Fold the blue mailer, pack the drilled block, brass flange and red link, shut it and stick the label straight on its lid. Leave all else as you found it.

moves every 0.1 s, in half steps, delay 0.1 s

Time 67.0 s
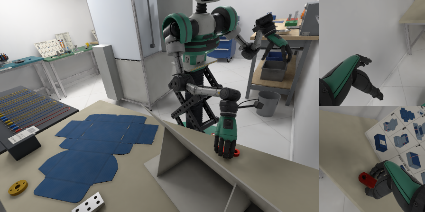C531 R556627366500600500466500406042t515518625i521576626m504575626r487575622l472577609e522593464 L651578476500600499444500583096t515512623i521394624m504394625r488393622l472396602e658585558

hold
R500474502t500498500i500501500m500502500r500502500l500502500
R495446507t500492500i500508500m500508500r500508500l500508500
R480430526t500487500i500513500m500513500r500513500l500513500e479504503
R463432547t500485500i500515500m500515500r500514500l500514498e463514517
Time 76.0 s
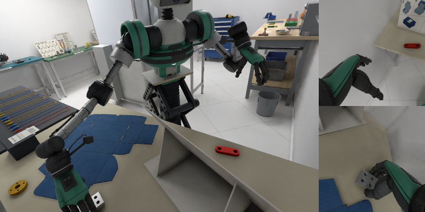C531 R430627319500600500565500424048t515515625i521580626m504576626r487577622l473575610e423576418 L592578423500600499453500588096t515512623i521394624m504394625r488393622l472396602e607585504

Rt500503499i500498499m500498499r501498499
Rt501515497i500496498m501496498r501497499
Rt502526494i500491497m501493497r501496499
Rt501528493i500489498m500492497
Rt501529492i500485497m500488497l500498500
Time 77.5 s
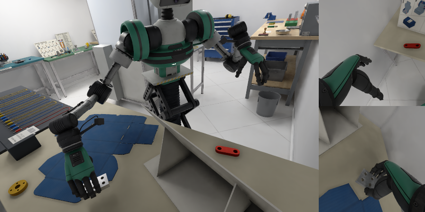C531 R434616333500600499549500413042t516517624i521575625m504574626r487574621l473570610e416581433 L592578423500600500453500588096t515512623i521394624m504394625r488393622l472396602e607585504

R531468597502538498500t499529492
R531468597502538500500
R530468593502536500500
R520478563502524500500
hold
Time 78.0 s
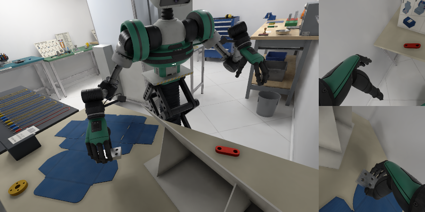C531 R442607358500600499518499402042t516518624i521575625m504574626r487574622l473570610e417590457 L592578423500600500453500588096t515512623i521394624m504394625r488393622l472396602e607585504

hold
hold
hold
hold
B500501499
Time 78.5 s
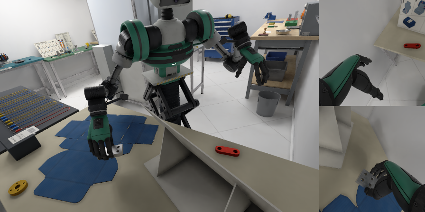C531 R442607359500600500516500401042t516518624i521575625m504574626r487574622l473570610e417590459 L592578423500600500453500588096t515512623i521394624m504394625r488393622l472396602e607585504

B498507497
B496517494
B494527490
B492535487
B491541484
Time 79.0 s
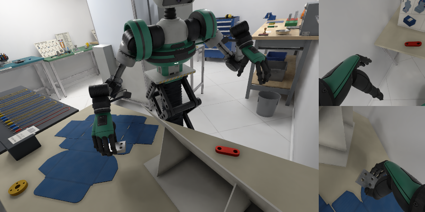C531 R445608366500600500514500401042t516518624i521575625m504574626r487574622l473570610e421590464 L596578426500600500455500589096t515512623i521394624m504394625r488393622l472396602e612585506

B490546482
B489550481
B489552480
B489552480
B489549481
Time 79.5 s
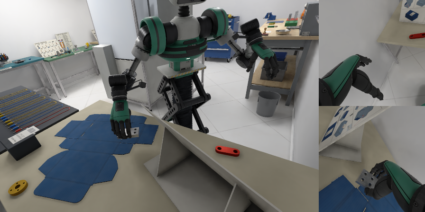C531 R456607387500600500507500400042t516518624i521575625m504574626r487574622l473570610e439590486 L612578437500600499461501592096t515512623i521394624m504394625r488393622l472396602e631585515

Rt498529493i499486498 B490545483
B492539485
B493532487
B494523491
B497514495
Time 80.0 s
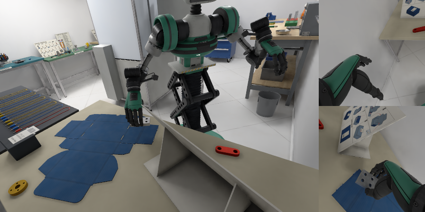C531 R467607404500600500502500400042t514517624i521574625m504574626r487575622l473570610e455590504 L625578445500600499466500594096t515512623i521394624m504394625r488393622l472396602e650585522

hold
Rt501529492i500488497r500497499
hold
hold
hold
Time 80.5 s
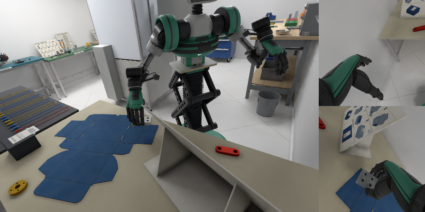C531 R468608405500600500501500400042t514517624i521575625m504575626r487575621l473570610e458590507 L626578445500600500466500594096t515512623i521394624m504394625r488393622l472396602e653585523

hold
hold
hold
R543506508500516500500
R588510518500532500500
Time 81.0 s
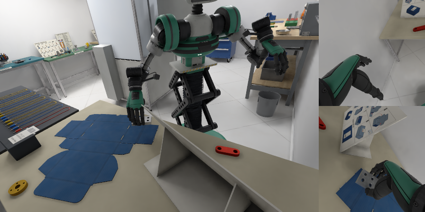C531 R468608405500600500500500400042t514518624i521575625m504575626r487575621l473570610e458590507 L626578445500600500466500594096t515512623i521394624m504394625r488393622l472396602e653585523

R612512523500538500500t502529492i500487497
R612512523500538500500
R609512517500536500500
R606510505500530500500
R602510480500520500500
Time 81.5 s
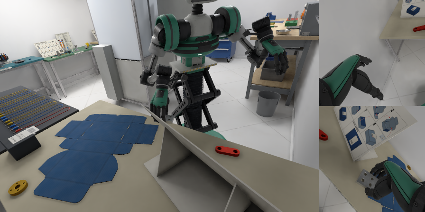C531 R497611410500600500467500406042t515518624i521575625m504575626r487575621l473570610e470597505 L626578445500600500466500594096t515512623i521394624m504394625r488393622l472396602e653585523

R597510455500510500500
R593510440500504500500
R593510438500504500500
R593508438
R589512440500502500500
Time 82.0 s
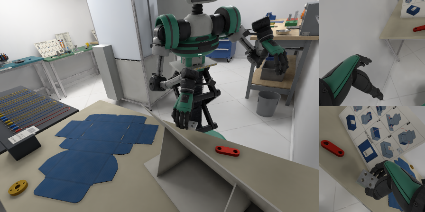C531 R522614397500600500459500409042t515518624i521575625m504575626r487575621l473570610e486601487 L626578445500600500466501594096t515512623i521394624m504394625r488393622l472396602e653585523

R570530445500502500500
R549548452e527488465
R524548473e502494482
R505534491e494500499
R498528500e495504509
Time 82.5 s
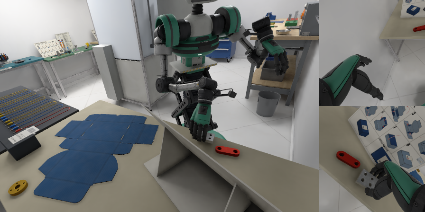C531 R536623386499600500458500409042t515518624i521575625m504575626r487575621l473570610e498598475 L626578445500600500466500594096t515512623i521394624m504394625r488393622l472396602e653585523

R498522502
R498516502
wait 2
Rt501522495i499490498m501491497r500498500
Rt500508499i500497500m500497499r500499500
Rt500499500i500501500m500501500r500501500l500501500
Rt500499500i500501500m500501500r500501500l500502500
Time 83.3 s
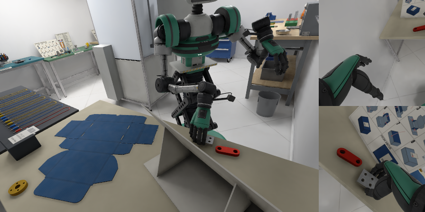C531 R535627385500600500458500409044t515517624i521576625m504575626r487575621l473570610e497599476 L626578445500600499466500594096t515512623i521394624m504394625r488393622l472396602e653585523

Rt500499500i500502500m500502500r500502500l500503500
Rt500498500i500502500m500502500r500503500l500503500
Rt500494500i500506500m500506500r500506500l500507500
Rt500493500i500507500m500507500r500507500l501510500
Rt500496500i500504500
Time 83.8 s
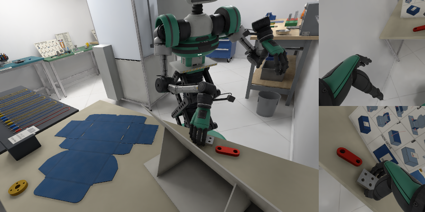C531 R535627386500600500458500409054t515512624i521581625m504580626r487581621l473577610e497599476 L626578445500600500466500594096t515512623i521394624m504394625r488393622l472396602e653585523

Rt500499500m500502500l500506500
Rt500501500l499504500
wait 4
R502500500
hold
hold
hold
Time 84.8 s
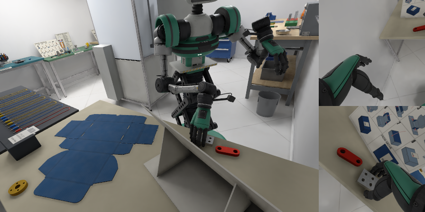C531 R536627386500600500458500409059t515510624i521583625m504584626r487584621l472586610e497599476 L626578445500600499466500594096t515512623i521394624m504394625r488393622l472396602e653585523

R500474502t500495500i500505500m500505500r500505500l501503500
R495446507t500489500i500511500m500511500r500511500l501507498
R478428525l500507498
R459432547i500506500l499506498
R433456559500498500500
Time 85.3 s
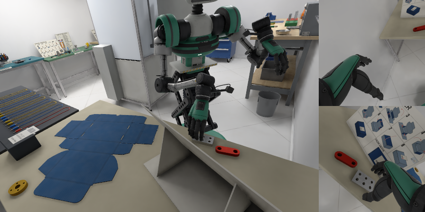C531 R533616389500600500458500409079t515500624i521594625m504594626r487594621l473593608e496599476 L626578445500600500466500594096t515512623i521394624m504394625r488393622l472396602e653585523

R413482561500496500500l500502499
R401494561502496500500
R401496561502496500500e421494576
R401496561502496500500e424488580
R402494553502496500500
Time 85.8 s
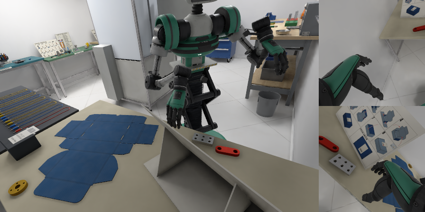C531 R510612405500600499461500408081t515499624i521595625m504595626r487595621l473594607e479600492 L626578445500600500466500594096t515512623i521394624m504394625r488393622l472396602e652585523

R398486522
R395478488500498500500
R391474469
R391474467
R391472467
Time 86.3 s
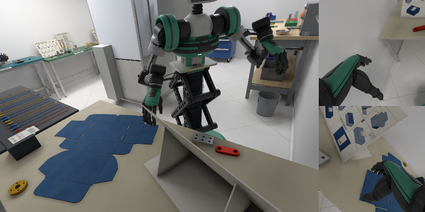C531 R483607406501600500463500407081t515499624i521595625m504595626r487595621l473594607e467596503 L626578445500600499466500594096t515512623i521394624m504394625r488393622l472396602e653585523

R399472472
R436482483
hold
hold
R502500500
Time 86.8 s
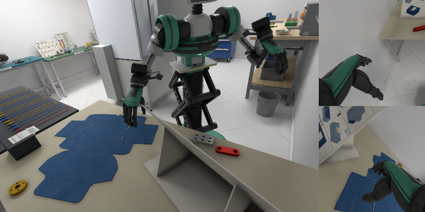C531 R466603401501600500463500407081t515499624i521595625m504595626r487595621l473594607e462593499 L626578445500600499466500594096t515512623i521394624m504394625r488393622l472396602e653585523

hold
B500495500
B501487500
B502477500
B502468500
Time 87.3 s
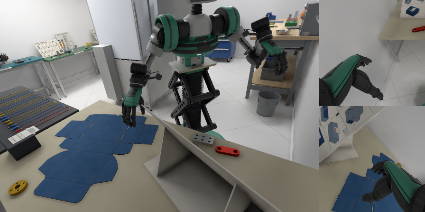C531 R463602400500600499463499407081t515499624i521595625m504595626r487595621l473594607e460593499 L624578444500600499466501594096t515512623i521394624m504394625r488393622l472396602e650585522

B502460499
B503453499
B503448500
B503444500
B503442499
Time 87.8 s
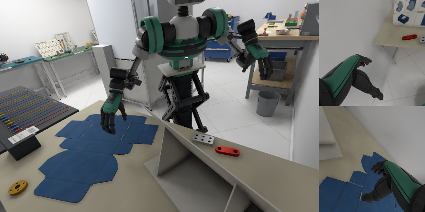C531 R441603391500600500463500407081t515499624i521595625m504595626r487595621l473594607e440593490 L601578435500600499466500594096t515512623i521394624m504394625r488393622l472396602e630585514

B504441499
B504443500
B503447500
B503452499
R504496503 B503458499
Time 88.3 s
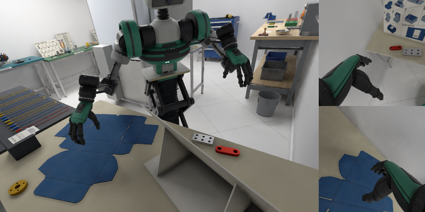C531 R413603379501600500462500407081t515499624i521595625m504595626r487595621l473594607e412593479 L573578423500600500467500594096t515512623i521394624m504394625r488393622l472396602e603585502

B502465500
B501474500
B501484500
hold
hold
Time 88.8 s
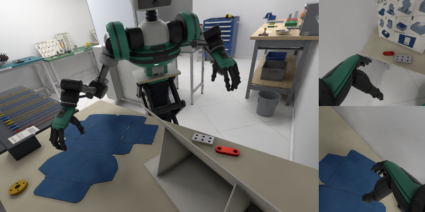C531 R400603374501600500462500407081t515499624i521595625m504595626r487595621l473594607e397593472 L560578417500600500467500594096t515512623i521394624m504394625r488393622l472396602e588585495

hold
hold
hold
hold
hold
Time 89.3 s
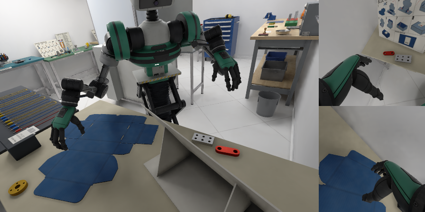C531 R400603374500600500462500407081t515499624i521595625m504595626r487595621l473594607e397593472 L561578417500600500467500594096t515512623i521394624m504394625r488393622l472396602e588585495

hold
R463504475500510500500
R424508449500520500500
R406510435500524500500
R406510435500524502500
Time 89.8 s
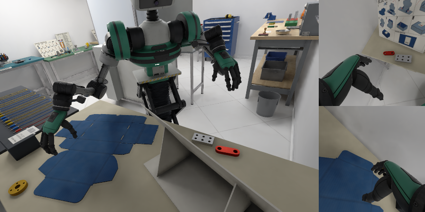C531 R391604368501600500454500411081t515499624i521595625m504595626r487595621l473594608e396592468 L561578418500600499467501594096t515512623i521394624m504394625r488393622l472396602e588585495

R408510437500524502500
R408510437498524502500
R408508437498524502500
R406508437498524502500
R406510435498524502500
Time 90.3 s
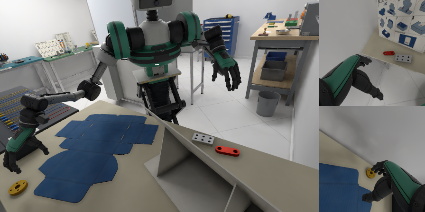C531 R366607351501600501436501423081t515499624i521595625m504595626r487595621l473594608e394585452 L561578417500600499467501594096t515512623i521394624m504394625r488393622l472396602e588585495

R413510440498522502500
R445504462497516504500
hold
hold
hold
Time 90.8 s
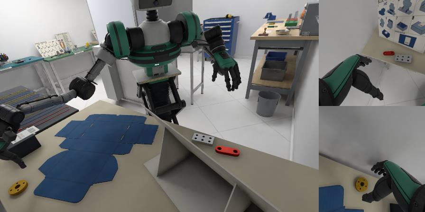C531 R352609341500600500427500432081t515499624i521595625m504595626r487595621l473594608e393575438 L561578417500600500467500594096t515512623i521394624m504394625r488393622l472396602e588585495

R496540497500500500500
R495576495
R498576498
R500550500
R500536500
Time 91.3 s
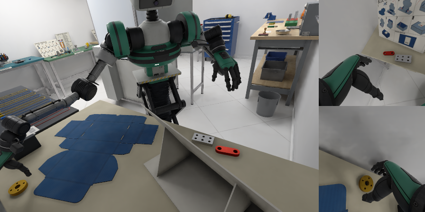C531 R351621340500600500427500432081t515499624i521595625m504595626r487595621l473594608e395577438 L561578417500600500467500594096t515512623i521394624m504394625r488393622l472396602e588585495

R500532500
R500522500
hold
hold
hold
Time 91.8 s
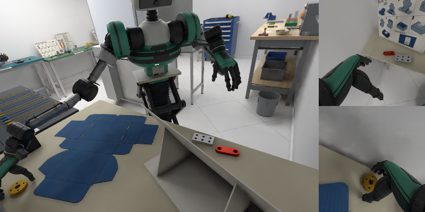C531 R351627340500600500427500432081t515499624i521595625m504595626r487595621l473594608e397578438 L561578417500600500467500594096t515512623i521394624m504394625r488393622l472396602e588585495

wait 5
Rt500506500i500494500m500495500r501494500l500494502
Rt500512500i500488500m500489500r501488500l500488502
Rt500512500i500488500m500488500r500487500l499487501
Rt500511500i500488500m500488500r500488500
Rt501500500i500499500m500499500r500495500l500500499
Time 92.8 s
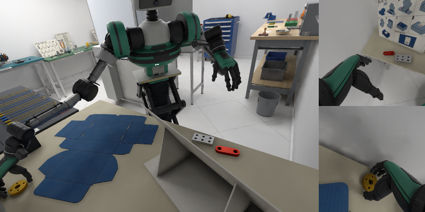C531 R351627340500600500427500432061t515509624i521584625m504585626r488584621l473581610e397578438 L561578417500600499467500594096t515512623i521394624m504394625r488393622l472396602e588585495

Rt501507500i500497500m500499499r500497500l500501500
Rt501518498i500492499m500497499
Rt502528495i500486498m500493498
Ri499486498
R498498500t502528494i499482497m501489498r500497500l500497500
